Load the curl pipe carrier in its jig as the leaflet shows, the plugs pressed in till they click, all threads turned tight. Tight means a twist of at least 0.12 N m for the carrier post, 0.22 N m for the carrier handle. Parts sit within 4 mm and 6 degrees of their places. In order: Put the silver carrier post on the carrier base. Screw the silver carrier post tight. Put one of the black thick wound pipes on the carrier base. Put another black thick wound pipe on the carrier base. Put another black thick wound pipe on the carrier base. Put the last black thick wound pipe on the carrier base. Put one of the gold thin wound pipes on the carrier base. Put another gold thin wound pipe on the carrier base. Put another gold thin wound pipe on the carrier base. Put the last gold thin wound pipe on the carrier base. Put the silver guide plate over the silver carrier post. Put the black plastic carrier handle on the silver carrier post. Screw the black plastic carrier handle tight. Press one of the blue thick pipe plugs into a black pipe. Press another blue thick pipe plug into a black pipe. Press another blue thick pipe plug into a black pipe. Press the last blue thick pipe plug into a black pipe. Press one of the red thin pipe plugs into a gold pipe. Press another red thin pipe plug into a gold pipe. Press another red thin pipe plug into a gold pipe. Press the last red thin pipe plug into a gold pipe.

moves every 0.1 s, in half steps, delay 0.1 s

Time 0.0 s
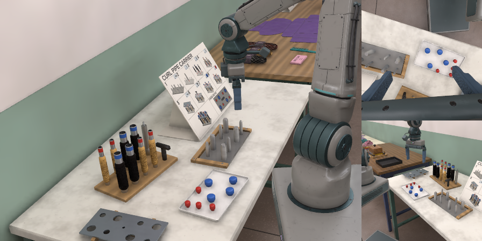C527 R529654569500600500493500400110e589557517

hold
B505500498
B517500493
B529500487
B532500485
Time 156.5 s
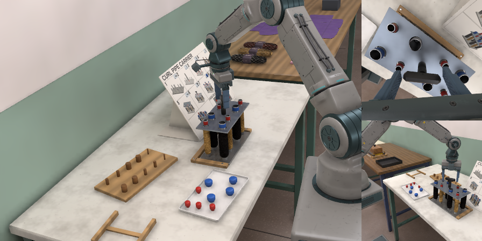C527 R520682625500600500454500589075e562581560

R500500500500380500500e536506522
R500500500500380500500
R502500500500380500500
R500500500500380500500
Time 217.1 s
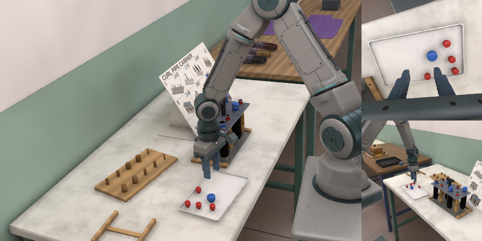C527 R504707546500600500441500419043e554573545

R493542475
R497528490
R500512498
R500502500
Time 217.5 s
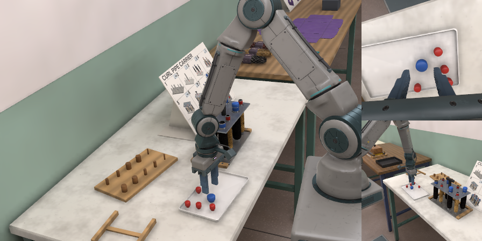C527 R503715541500600500441500419043e544578544

hold
R500500500
R500502500
R500512500
R500524500
R498534500
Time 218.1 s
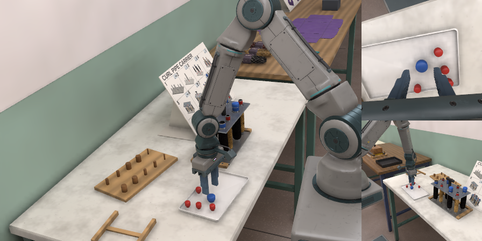C527 R503717541500600500441500419043e542580544

R500538502
R500532500
R500520500
R500510500
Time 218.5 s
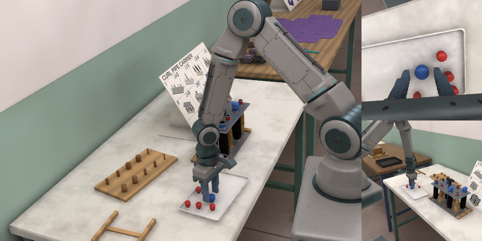C527 R503724541500600500441500419043e536584544

hold
hold
R500500500500500500460
R500500500500500500460
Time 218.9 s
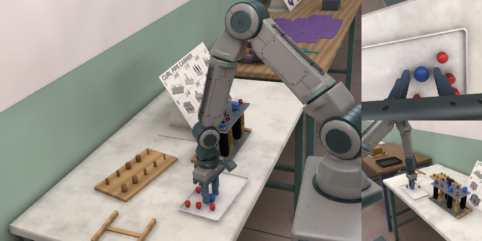C527 R503725541500600500441500419043e536584544

R500500500500500500462
hold
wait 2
R500484500
R502464502
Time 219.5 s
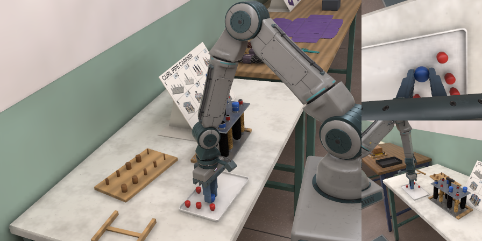C527 R503725541500600500441500419025e536584544

R504434515
R508412531e585454516
R517410562500502500500e596460523
R526420590
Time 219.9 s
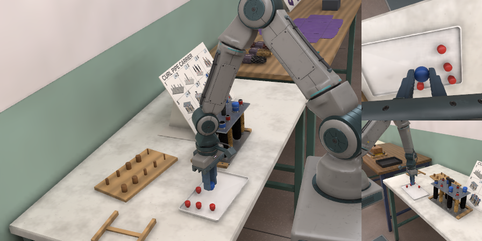C527 R504709546499600500441500419025e553574546

R528430606498504500500
R530436610
R527440612500504498500
R527440612e552498520
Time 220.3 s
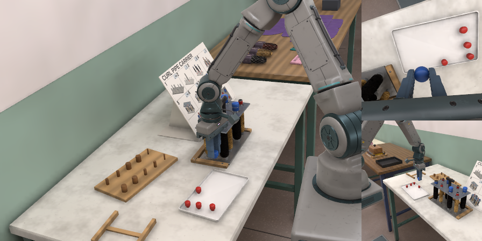C527 R510695569499600500439499421025e569571551

R528440608500502500500e548502520
R528446604500504500500e540506519
R524458589e526510519
R518474573e516512520
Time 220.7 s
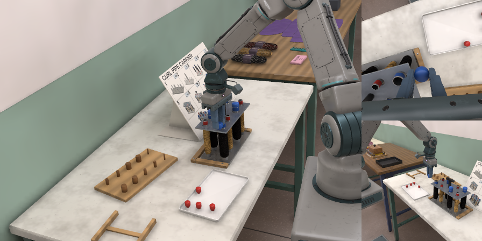C527 R515682592500600500437500422025e577573555

R511494546
R505508523502502500500
R503510508
hold
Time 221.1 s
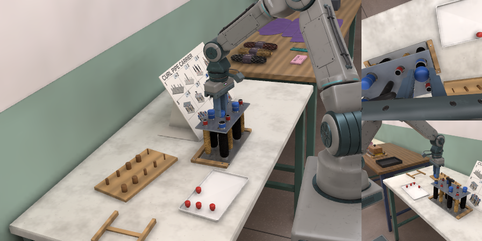C527 R517681600500600500437500423025e578574558

hold
hold
R498512500
R498524500
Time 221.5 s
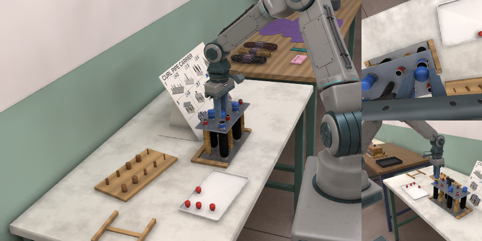C527 R517682600500600501437500423025e578574558

R498528500
R498526500
R500524500
R500522500
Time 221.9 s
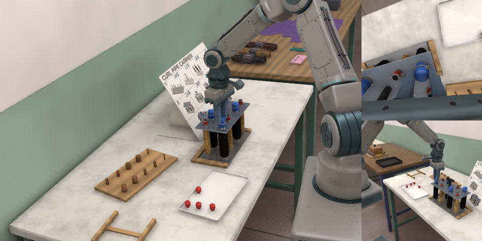C527 R517687600500600501437500423025e576577560

R500528500
R500530500
R500524500
hold
